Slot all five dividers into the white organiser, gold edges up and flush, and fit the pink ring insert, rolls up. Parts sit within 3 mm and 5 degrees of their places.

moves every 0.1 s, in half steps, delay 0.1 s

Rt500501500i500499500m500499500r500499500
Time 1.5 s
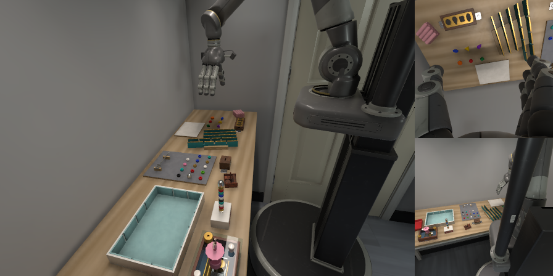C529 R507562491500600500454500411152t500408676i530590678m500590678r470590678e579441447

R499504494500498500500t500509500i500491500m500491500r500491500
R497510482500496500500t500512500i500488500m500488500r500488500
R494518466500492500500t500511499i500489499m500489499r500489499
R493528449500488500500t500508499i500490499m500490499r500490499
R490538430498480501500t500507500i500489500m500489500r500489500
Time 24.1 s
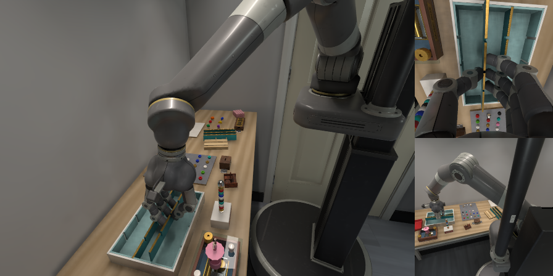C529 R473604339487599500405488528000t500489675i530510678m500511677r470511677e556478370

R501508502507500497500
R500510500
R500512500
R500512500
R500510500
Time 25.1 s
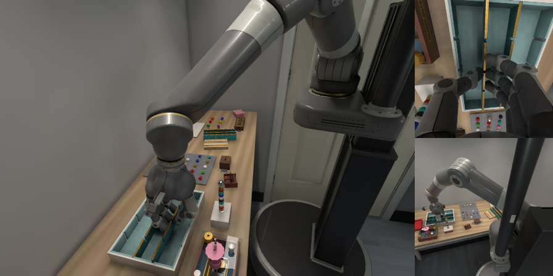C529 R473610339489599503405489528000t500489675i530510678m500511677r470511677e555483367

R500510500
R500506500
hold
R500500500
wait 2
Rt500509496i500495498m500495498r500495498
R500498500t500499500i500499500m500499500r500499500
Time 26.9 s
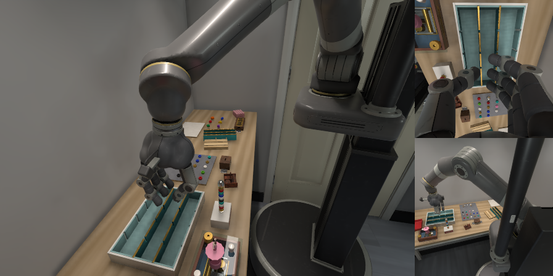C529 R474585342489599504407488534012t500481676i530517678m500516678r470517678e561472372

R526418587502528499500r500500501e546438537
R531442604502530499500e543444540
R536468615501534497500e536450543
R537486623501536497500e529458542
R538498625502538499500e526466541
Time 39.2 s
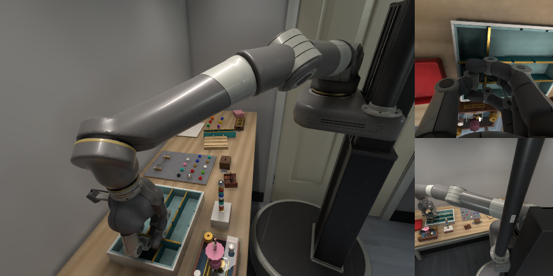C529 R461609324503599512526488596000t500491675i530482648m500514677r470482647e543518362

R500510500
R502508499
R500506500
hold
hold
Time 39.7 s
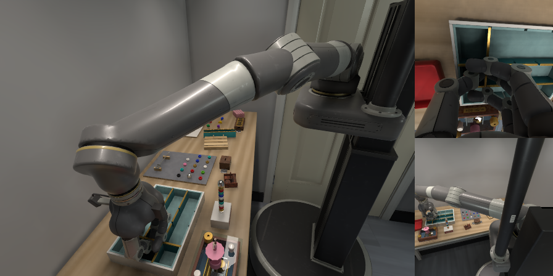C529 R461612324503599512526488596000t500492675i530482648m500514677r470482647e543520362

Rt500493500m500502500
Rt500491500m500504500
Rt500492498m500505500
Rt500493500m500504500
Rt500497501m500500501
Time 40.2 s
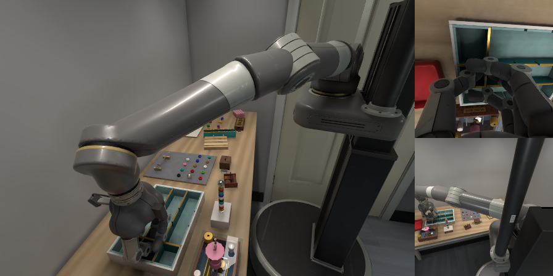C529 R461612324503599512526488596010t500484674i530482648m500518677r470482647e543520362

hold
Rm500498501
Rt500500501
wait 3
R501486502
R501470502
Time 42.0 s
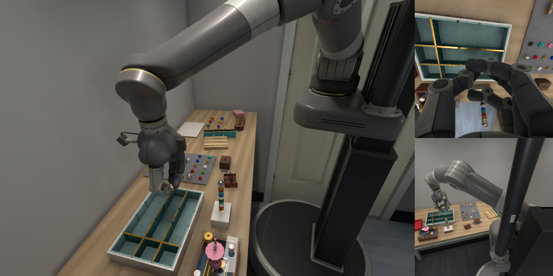C529 R471591355502599511521489597013t500481676i530482648m500517678r470482647e558484363

R539500618502494499500
R539500618502492499500
R539498616502492499500
R539498618501494497500e508460540
R539500618501494497500
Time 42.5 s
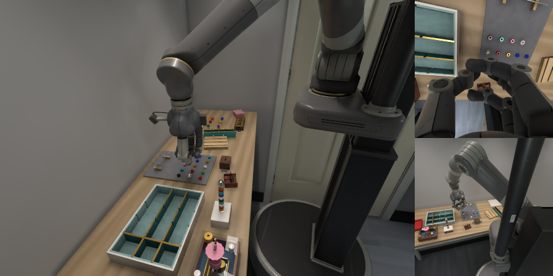C529 R483591387501599511515489598013t500481676i530482648m500517678r470482647e563467374

R541500615502492499500
R541500615502492499500
R541500615502494499500
R539500616502494499500
R539498616502494499500
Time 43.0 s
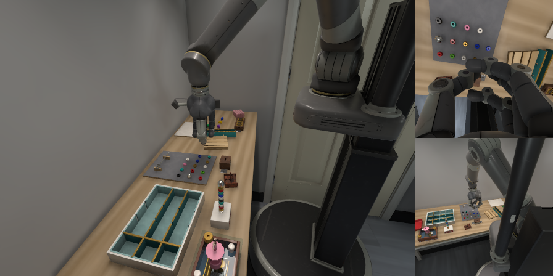C529 R494591420501599512508488599013t500481676i530482648m500517678r470482647e564457388

R539500616500494500500
R541502615500494500500
R540504614502496499500
R537510608502498499500
R532518595502498499500
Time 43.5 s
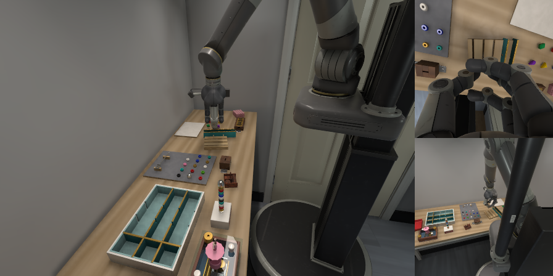C529 R505591452500599512503488599013t500481676i530482648m500517678r470482647e562451405

R525530574
R516536548
R507532521
R502524506
R501512497
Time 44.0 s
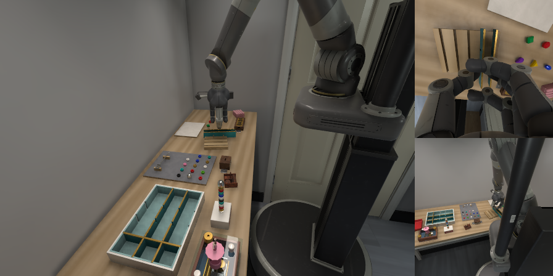C529 R510600466501599512502488599013t500481676i530482648m500517678r470482647e555453415

R502504499
hold
hold
R498514501498500501500
R498530501
R498540501
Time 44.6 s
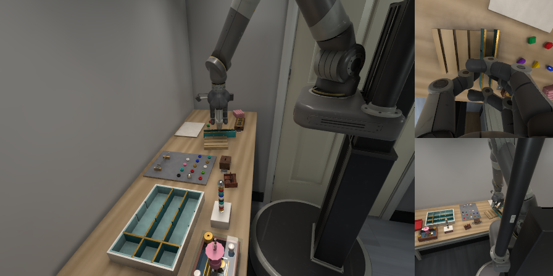C529 R510602466500599512502488599013t500481676i530482648m500517678r470482647e553455416

R499540498
R500530496
R500520496
hold
R499502498
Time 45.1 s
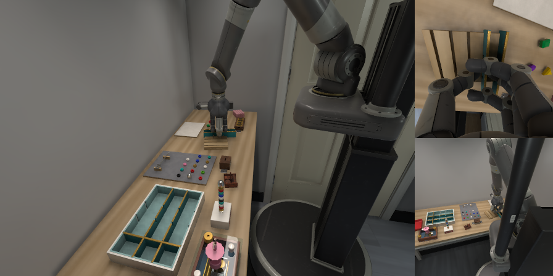C529 R510611465500599512502488599013t500481676i530482648m500517678r470482647e547459418

hold
hold
hold
hold
hold
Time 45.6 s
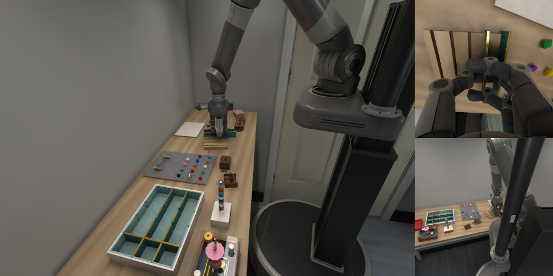C529 R510611465500599512502488599012t500481676i530482648m500516678r470482647e547460418

hold
hold
hold
hold
hold
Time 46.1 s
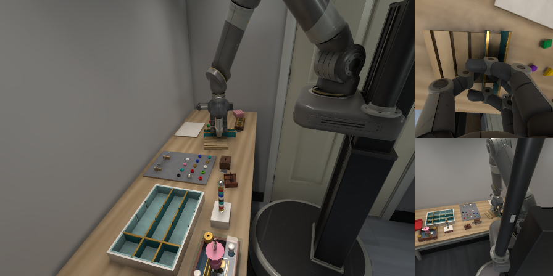C529 R510611465500599512502488599012t500481676i530482648m500516678r470482647e547460418

hold
Rt500509499m500490496
hold
Rm500490497
Rt500505499m500491497
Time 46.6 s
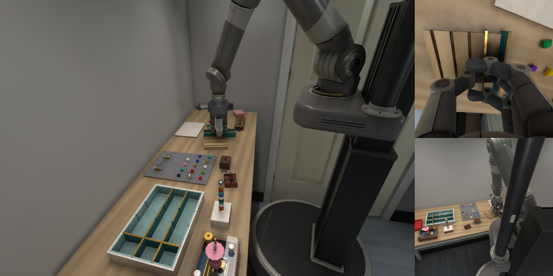C529 R510611465500599512502488599002t500486676i530482648m500511676r470482647e547460418

Rt500506498
Rt500509497m500490496
Rt500511496m500489495
Rt500513495
Rt500513494
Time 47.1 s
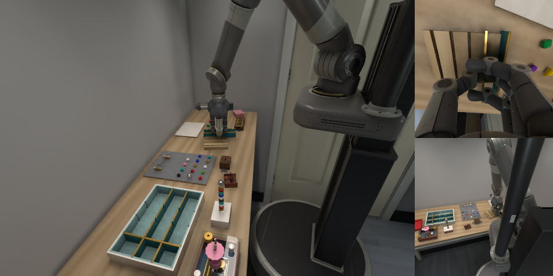C529 R510611465500599512502488599000t500488676i530482648m500510676r470482647e547460418

Rt500513493
hold
hold
R500486500
R500470500
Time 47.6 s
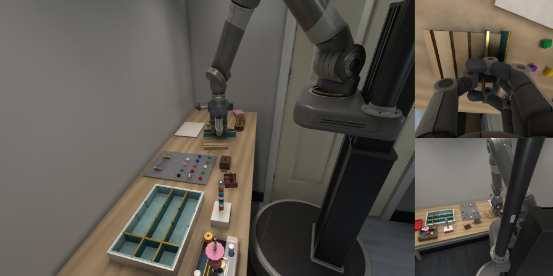C529 R510611465500599512502488599000t500490675i530482648m500512676r470482647e547460418

R502450499
R500436496500498500500
R488432468500488500500
R479438435499476498500e552472458
R469458407501458497500
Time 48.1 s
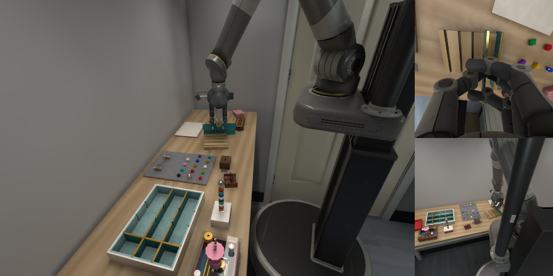C529 R509597462499599511498489599000t500490675i530482648m500512676r470482647e558452415

R463478392501444497500
R462490395499436498500
R464496400499432498500
R469500407499430498500
R470500410499430498500
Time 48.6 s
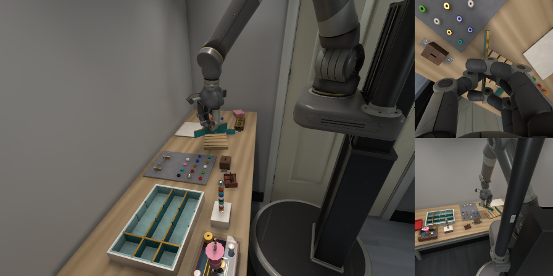C529 R499591435495599510448489585000t500490675i530482648m500512676r470482647e565449407

R471500417499432498500
R472498419499432498500
R473500420499432498500
R473500422499432498500
R473500422502432499500
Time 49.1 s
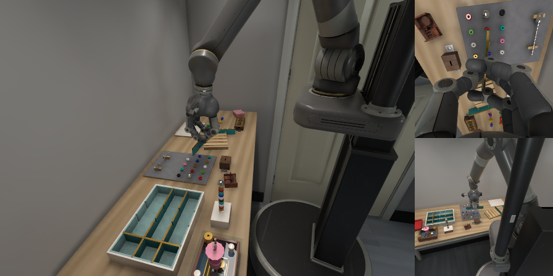C529 R491591411492599506406490534000t500490675i530482648m500512676r470482647e564450405

R471500423502432499500
R473500420500432500500
R473500420500432500500
R472498419500432500500
R471498417500432500500e475522487
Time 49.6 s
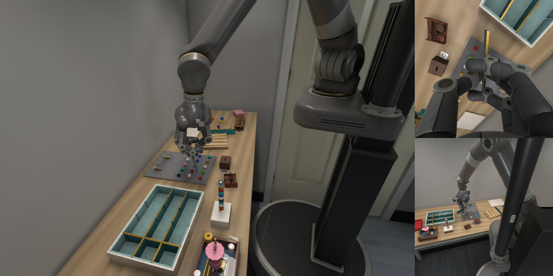C529 R483591389490600502405491469000t500490675i530482648m500512676r470482647e559453404

R468500414502432499500
R467500408503432501500
R464502400501432502500
R463504394500436500500
R463508394500446500500
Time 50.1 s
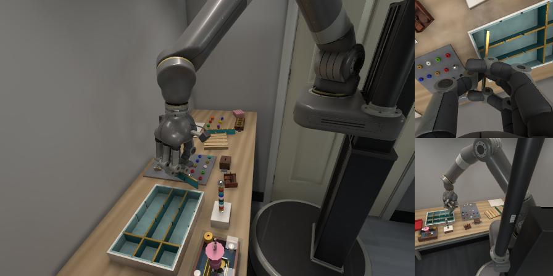C529 R474591364491600498445493417000t500490675i530482648m500512676r470482647e551461399

R467514401499456503500
R473522422499476503500
R482530447
R490532472498500501500
R497526493
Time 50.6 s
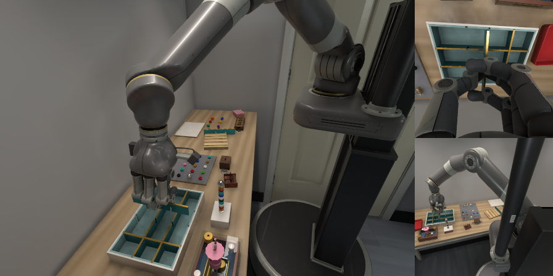C529 R465596340492600496474494404000t500490675i530482648m500512676r470482647e542476390

R501512502
hold
hold
R501504502498500501500
R502508504494500502500
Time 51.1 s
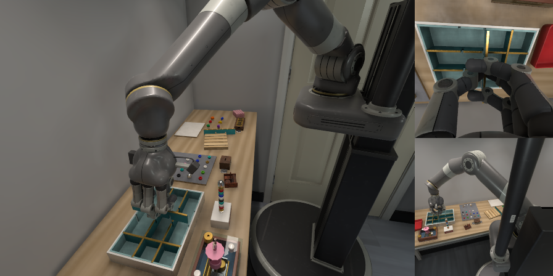C529 R465599339492600495474493404000t500490675i530482648m500512676r470482647e541478389

R502510504493500503500
R502510504
R501510502
R500510500
R500510500
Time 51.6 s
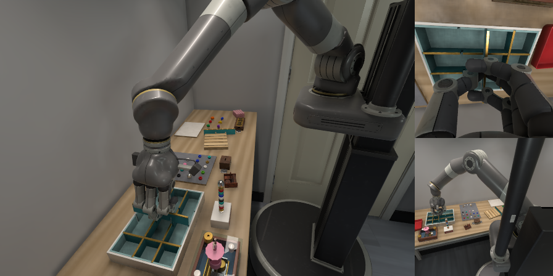C529 R465602340490599491474489404000t500490675i530482648m500512676r470482647e540478391

R503508501499500498500
R504504500498500496500
R502504499498500494500
R500504500496500491500
R498504501497498488500
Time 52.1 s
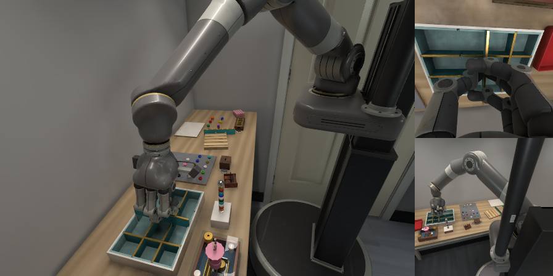C529 R466604340493599490474489404000t500490675i530482648m500512676r470482647e538480392

R498506501497500488500
R500506500498500494500
R503508501501500502500
R503510501502500506500
R504512498
